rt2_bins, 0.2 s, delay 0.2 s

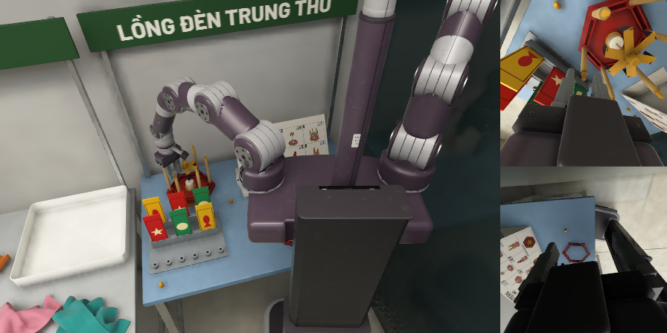R 260 -310 384, 0 0 -100, -93 -38 0, 94. L 379 550 186, 0 0 -100, 76 -65 0, 32. Base. Camera -590 164 1140, 72 6 -69, 4 -100 -5

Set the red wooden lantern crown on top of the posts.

0 128 128 128 128 128 128 0 126 100 132 127 129 138 136 128 128 128
